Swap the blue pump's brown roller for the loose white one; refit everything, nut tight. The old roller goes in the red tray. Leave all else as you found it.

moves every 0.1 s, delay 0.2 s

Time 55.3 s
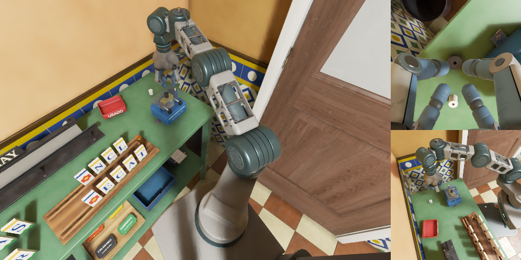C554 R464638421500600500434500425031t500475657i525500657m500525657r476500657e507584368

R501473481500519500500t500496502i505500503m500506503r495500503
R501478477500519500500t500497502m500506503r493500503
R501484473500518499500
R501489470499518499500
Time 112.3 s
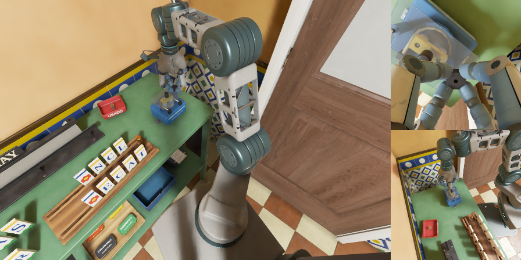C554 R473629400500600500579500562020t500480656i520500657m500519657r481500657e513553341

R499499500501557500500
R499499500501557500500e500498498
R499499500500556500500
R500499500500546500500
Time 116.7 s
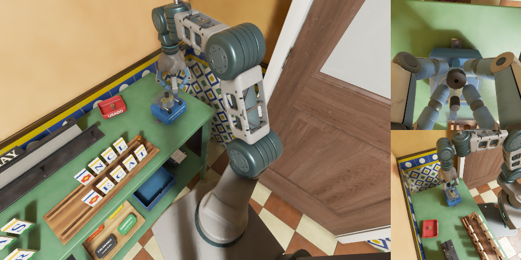C554 R473629400500600500521500402035t500473657i527500657m500527657r474500657e516556342

R501500500500509500500t500504500i495500500m500496500r504500500
R500500500500524500500t500504500i499500500m500496500r504500500e501501500
R499500500500540500500t500504500i501500500m500496500r504500500
R500500499500551500500t500499500m500501500r504500500
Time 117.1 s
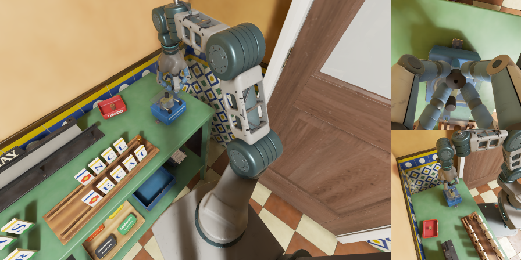C554 R474629400500600500523500403025t500478657i522500658m500522657r478500657e516556342

R500500499500556499500t500506497i488500495m500490496r509500496
R500500500500557499500t500514493i477500489m500479489r520500489e499501500
R501500500500558500500t500521489i469500483m500471483r528500483
R501500500500558500500i471500483m500473484r527500483
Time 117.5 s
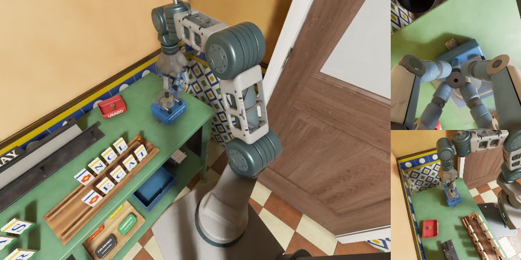C554 R473629400500600500452500412022t500479657i521500657m500520657r481500657e516556342

R500500500500557500500
R500499499500557500500
R500499499500558500500m500474484
R500499499500558500500
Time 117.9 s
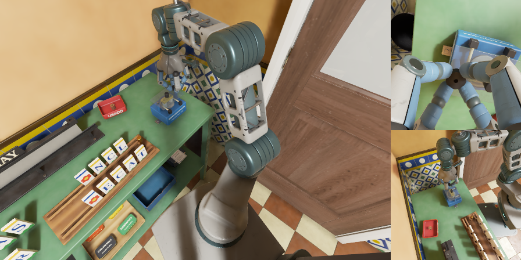C554 R473630400500600500403500476020t500480657i520500657m500519657r481500657e515555342

R500499499500557500500e500500500
R500499499500557500500
R500499499500557500500
R499499499500557500500
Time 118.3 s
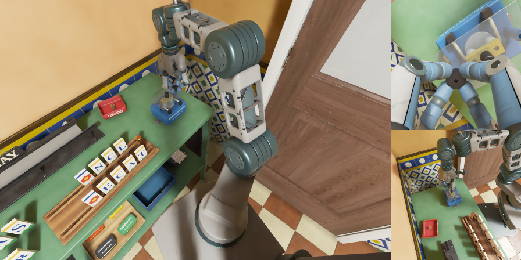C554 R474630400500600500417500556020t500480657i520500657m500519657r481500657e515554341

R499499499500557500500
R499499499500557500500
R499499499500558500500
R499499499500558500500e500500500
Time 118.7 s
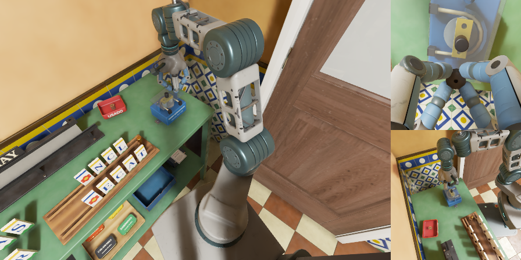C554 R474630400500600500486500599020t500480657i520500657m500519657r481500657e514554341

R499499499500557500500
R499499500500557500500
R499499500500557500500
R499499500500557500500
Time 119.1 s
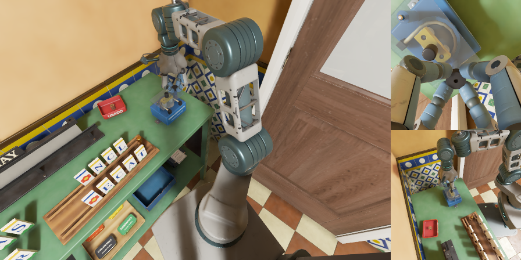C554 R474630400500600500564500577020t500480657i520500657m500519657r481500657e514553341

R499499500501557500500
R499499500501558500500
R499499500500558500500e499499499
R499499500500555500500
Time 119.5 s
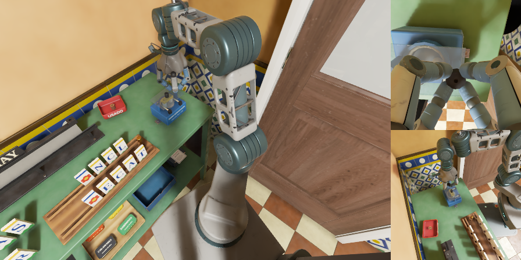C554 R474630400500600500599500515020t500480657i520500657m500519657r481500657e512552340

R499499500500545500500
R499499500500534500500
R500499500500519500500
hold
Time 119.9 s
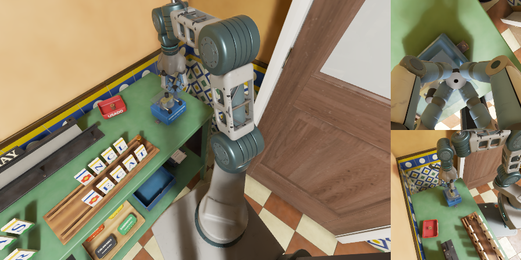C554 R474630400500600500578500438020t500480657i520500657m500519657r481500657e512551340

Rt500516491i475499486m499477486r523499485
Rt500513493i480499490m499482490r518499489
Ri480499490m499482491r518499490
Rt500513494i480499490m499482490r519499490
Ri480498490m499482490r519498490
R500498500i480498490m499482490r519498490
Ri480498489m499482490r519498489
Ri480498489m499482490r519498489
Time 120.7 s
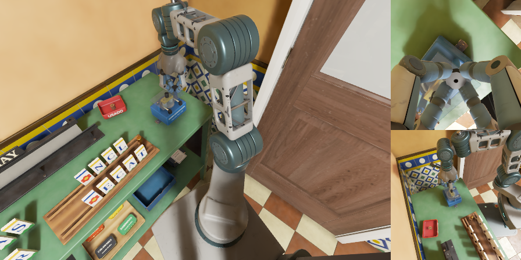C554 R474630400500600500571500430020t500480657i520500657m500519657r481500657e511551340

Ri480498489m499482490r519498489
Ri480498489m499482490r519498489
Ri480498489m499482490r519498489
Rt500507497i490499495m499491495r510499495
R500498500500499500500t500501500i500500501m500500499r501500500
R500498500500492500500t500498500i502500500m500502500r498500500
R500499500500481500500t500496500i504500500m500504500r496500500
R500499500500468500500t500496499i504500499m500504500r496500499
R500500500500455500500m500503500
R500501500500447500500t500498500m500503500r497500500
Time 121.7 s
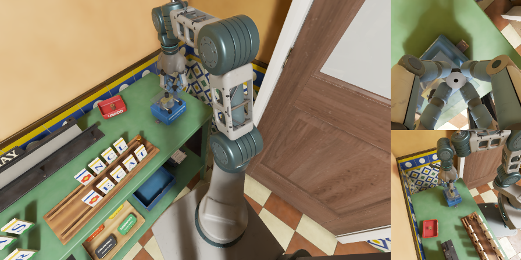C554 R474629400500600500580500439025t500478657i523500658m500522657r478500657e511551340

R500500500500443501500i502500500e506504503
R500500500500443501500t500499501r498500501
R501500500500443500500t500499501r498500501
R500500500500443500500m500501500
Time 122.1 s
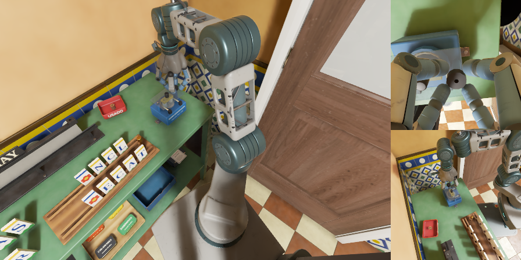C554 R473629400500600500600500507032t500474657i526500657m500526657r475500657e513552340

R500500500500443500500t500499500
R501500500500443500500
R500500500500443500500
R499500500500443500500
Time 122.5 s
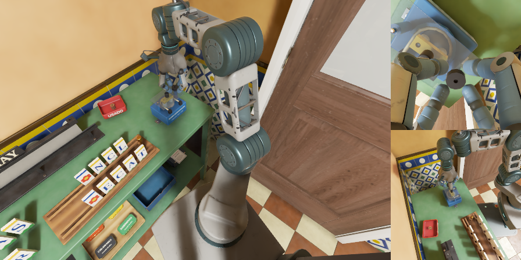C554 R474629400500600500562500578034t500473658i527500657m500527657r474500657e514553341

R500500500500443500500
R500500500500443500500e503503502
R500500500500444499500
R500500500500444500500
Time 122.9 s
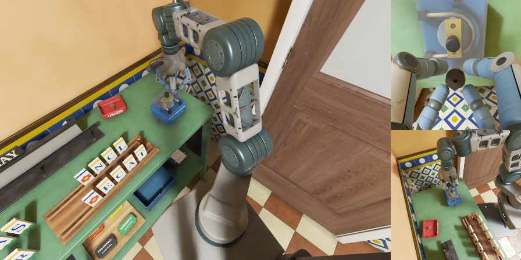C554 R473629400499600500484500599035t500473657i527500657m500527657r473500657e514553341

R499500499500443500500
R500499500500443500500
R501499500500443500500
R500500500500443500500e502505502
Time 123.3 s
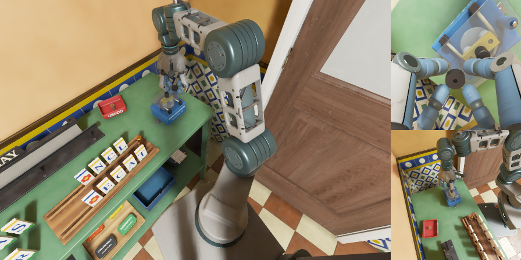C554 R473629400500600500417500556035t500473657i527500657m500527657r473500657e515554341

R500500500500443500500
R500500500500443500500
R499500500500443500500
R500500500500443500500
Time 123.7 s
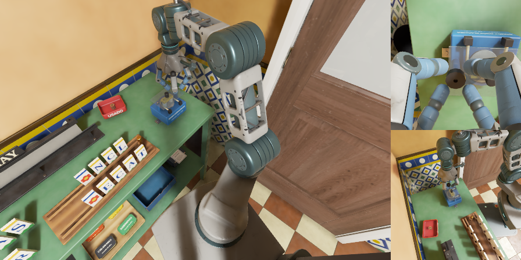C554 R474629400500600500403500476035t500473657i527500657m500527657r473500657e516555342

R500500500500443500500
R500500500500443500500
R500500500500443500500
R500500500500450500500
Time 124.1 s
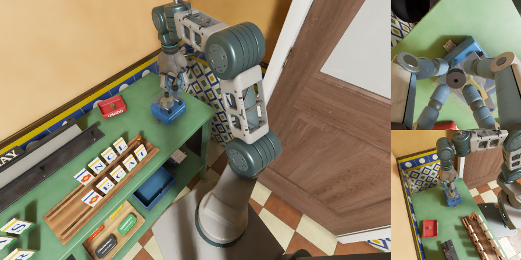C554 R473629400500600500452500412035t500473657i527500657m500527657r473500657e516556342

R500500500500461500500
R500500500500474501500t500505500i496500500m500496500r505500500
R500500500500487501500
R501500500500502500500t500505500i496500500r505500500e502503501
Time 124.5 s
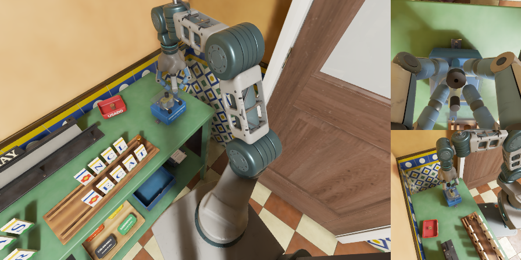C554 R473629400500600500521499402035t500473657i527500657m500527657r473500657e515556342

R500500500500516500500t500505500i496500500m500496500r505500500
R500500499501532500500t500505500i496500500m500496500r505500500
R500500500500546500500t500500499i495500500r503500500
R500500500500554500500t500502499i499500500m500499500r502500499
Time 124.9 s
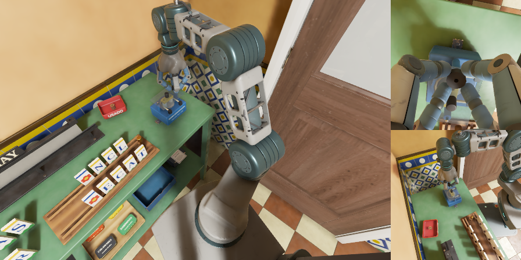C554 R474629400500600500527500404026t500478658i523500657m500523657r478500658e516557342

R500500500500557500500t500509496i488500494m500490495r512500494
R500500500500558500500t500517492i478500488m500479489r523500487
R500500499500558500500t500521489i471500482m500472483r530500481e500501500
R500499499500557500500r529500482
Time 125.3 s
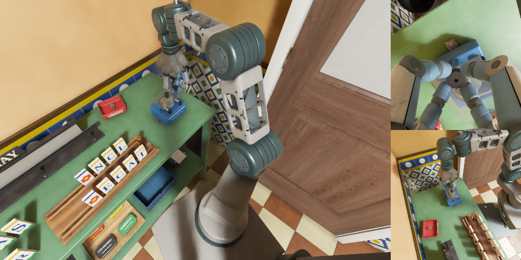C554 R473629400500600500452500413023t500479657i521500658m500521657r480500658e516556342

R500499499500557500500
R500499499499557500500t500519490
R500499499499557500500
R499499499500557500500
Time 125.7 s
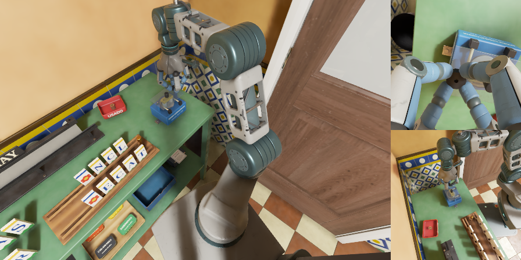C554 R474629400500600501403500477020t500481657i520500657m500520656r481500657e516555341

R499499499500558500500
R499499500500558500500
R499499500500557500500e500500501
R499499500500557500500
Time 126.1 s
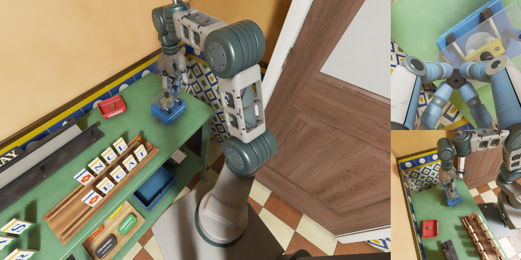C554 R474629400500600500418500557020t500481657i520500657m500520656r481500657e515554341

R499499500500557500500
R499499500500558500500
R499499500500558500500
R500499500501557500500
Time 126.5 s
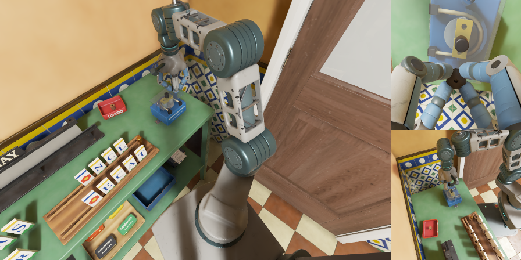C554 R474630400500600500486500599020t500481657i520500657m500520656r481500657e514554341

R500499500501557500500
R500499500500557500500
R500499500500557500500e500500500
R500499500500558500500
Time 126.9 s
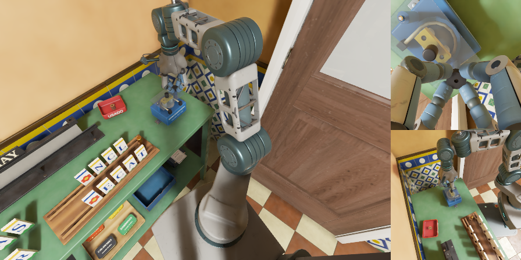C554 R474630400500600500564500577020t500481657i520500657m500520656r481500657e513553341

R500499500501558500500
R500499500500558500500
R500499500500557500500
R500499500500551500500
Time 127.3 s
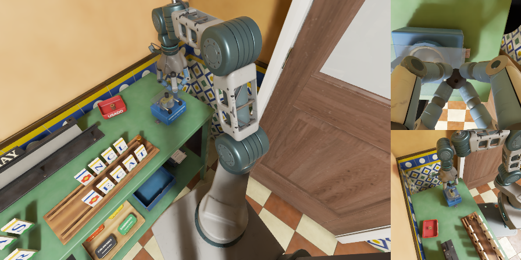C554 R474630400500600500600500504020t500481657i520500657m500520656r481500657e513552341

R500499500501540500500
R500499500501526500500
R500499500500512499500
hold
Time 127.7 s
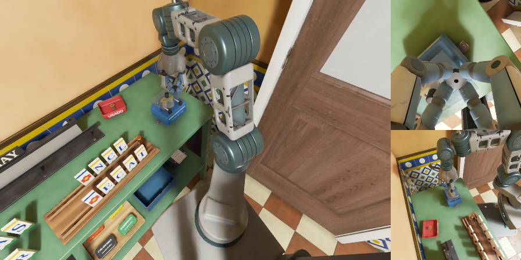C554 R474630400500600500578500437020t500481657i520500657m500520656r481500657e512551340

hold
R500499500500499500500t500514493i479500488m500479488r522500488
R500499500500496500500t500505498i493500497m500493497r508500497
R500499500500487500500t500499500i501500500m500501500r499500500e504502501
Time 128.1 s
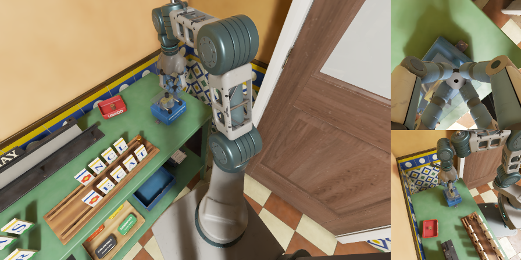C554 R474630400500600500571500429020t500481657i520500657m500520656r481500657e511551340

R500499500500475500500t500497500i503500500m500503500r497500500
R501500500500461500500t500495500i505500500m500505500r495500500
R500500500500450500500t500494500i506500500m500506500r493500500
R500500500500444501500t500495500i504500500r494500499
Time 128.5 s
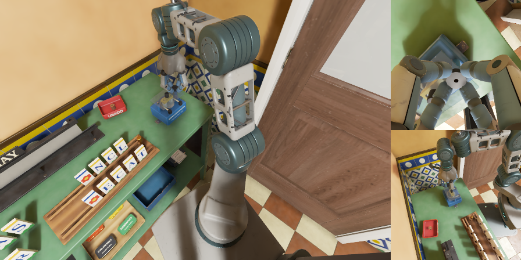C554 R473630400500600500583500444024t500479657i522500657m500522657r479500658e512552340

R500500500500443501500m500502500
R500500500500443500500t500499500r499500500
R500500499500443500500
R500500500500443500500e504504503
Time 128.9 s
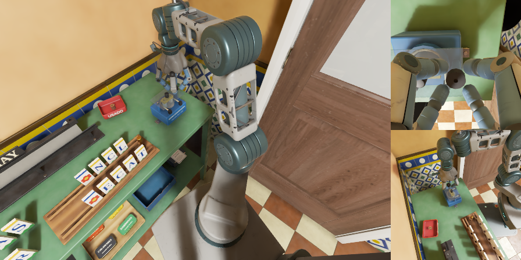C554 R474630400500600500599500517035t500473657i527500657m500527657r472500657e513552340

R501500500500443500500
R500500500500443500500
R499500500500443500500
R500500500500443500500
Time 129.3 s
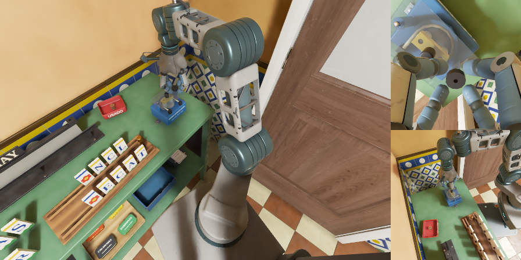C554 R473630400500600500554500584035t500473657i527500657m500527657r472500658e514553341

R501500500500443500500
R500500500500443500500
R500500500500443500500
R500500500500443500500e502505502
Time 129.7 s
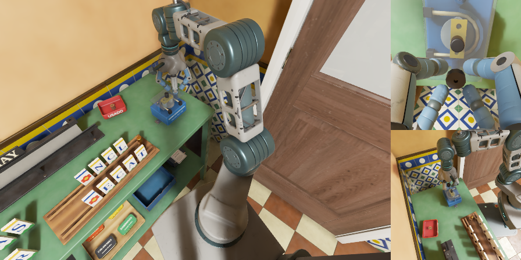C554 R474630400500600500475500597035t500473657i527500657m500527657r472500658e515554341

R500500500500443500500
R500500500500443500500
R500500500500443500500
R500500500500443500500
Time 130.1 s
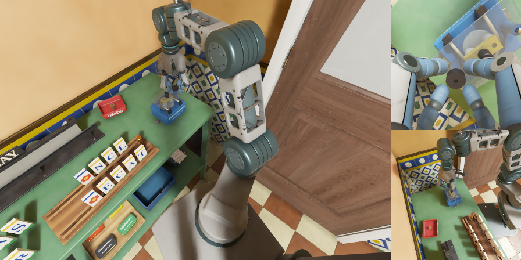C554 R474629400499600500412500547035t500473657i527500657m500527657r472500658e515555342

R500499500500443500500
R499500499501443500500
R500500500501443500500
R500500500500443500500
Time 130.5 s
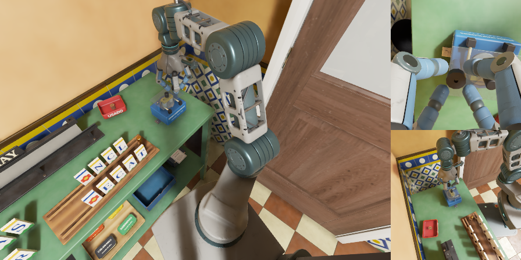C554 R474629400500600499406499466035t500473657i527500657m500527657r472500658e515555342

R500500500500443500500
R500500500500443500500e502504501
R500499500500445500500
R500500500500455500500
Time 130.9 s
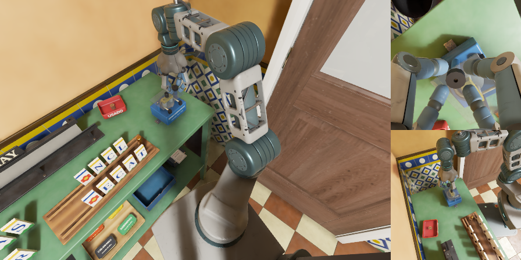C554 R474629400500600500461500408035t500473657i527500657m500527657r472500658e516555342

R500500500500467500500t500505500i496500500m500496500r505500500
R500500500500481500500
Rr505500500
R500500500500509500500t500505500i496500500m500496500r505500500
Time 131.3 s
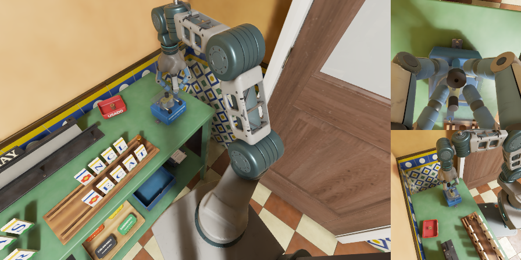C554 R474629400500600500526500403034t500474657i526500657m500527657r473500658e516557342

R500500499500524500500t500505500i496500500m500496500r505500500
R500500499500540500500t500505500i496500500r505500500
R500500500500551500500t500499499i501500500m500496500r500500499
R500501500500556500500t500505498i494500498m500495498r507500497e501501500
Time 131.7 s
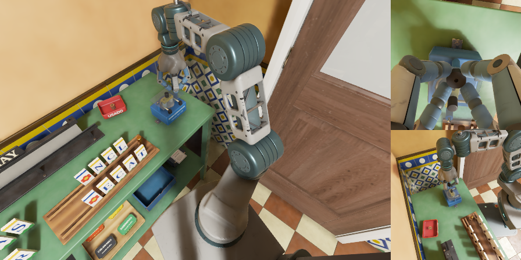C554 R473629400500600500517500401024t500479658i522500657m500522657r479500658e516556342

R500501499500557500500t500513493i482500491m500484491r518500490
R501500500500558500500t500520490i472500484m500475485r528500484
R500500500500558500500t500521489i472500483m500473483r530500482
R500499499500557500500
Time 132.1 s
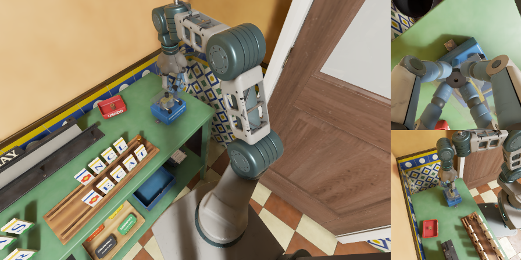C554 R473629400500600500443500418021t500480657i521500657m500520657r480500657e516556342

R500499499500557500500r528500483
R500499499499557500500
R500499499499558500500e500501502
R500499499500558500500
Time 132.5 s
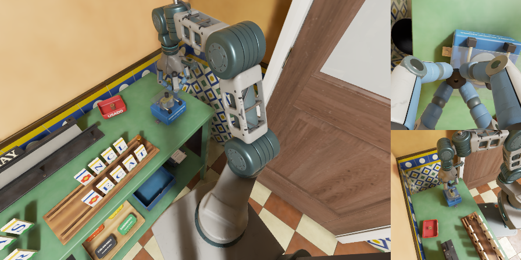C554 R474630400500600500401500487019t500481657i520500657m500519656r481500657e516555341

R500499499500557500500
R499499499500557500500
R499499499500557500500
R499499500500557500500
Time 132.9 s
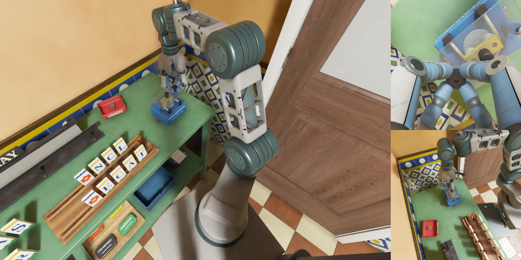C554 R474630400500600500424500565019t500481657i520500657m500519656r481500657e515555341

R499499500500557500500
R499499500500558500500
R499499500500558500500e501500500
R499499500500557500500
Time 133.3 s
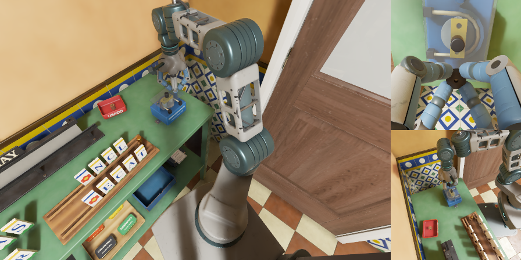C554 R474630400500600500486500599019t500481657i520500657m500519656r481500657e514553341

R500499500501557500500
R499499500501558500500
R500499500500558500500
R500499500500557500500
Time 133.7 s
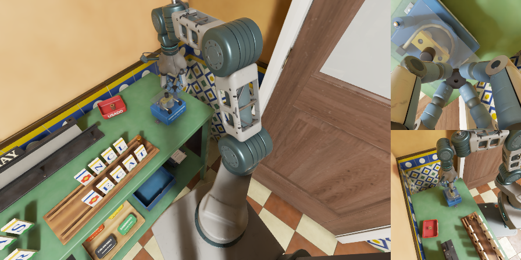C554 R474630400500600500571500570019t500481657i520500657m500519656r481500657e513553341

R500499500500557500500
R500499500501557500500e500499499
R500499500500556500500
R500499500500546500500
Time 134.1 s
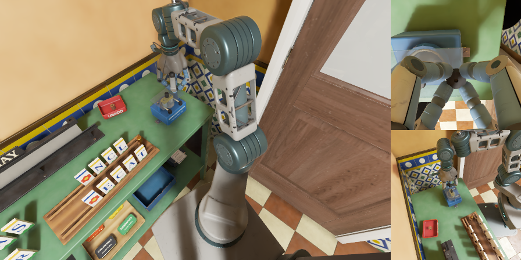C554 R474630400500600500600500494019t500481657i520500657m500519656r481500657e512552340

R500499500500534500500
R500499500500518500500
R500499500500506500500
hold
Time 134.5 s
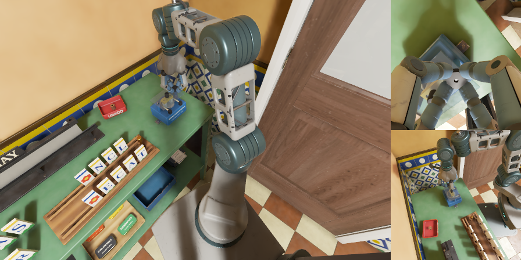C554 R474630400500600500578500438019t500481657i520500657m500519656r481500657e512552340

hold
Rt500510496i485500493m500486493r515500493
R500499500500497500500t500501500i499500500m500501500r499500500
R500499500500487500500t500498500i502500500m500502500r498500500
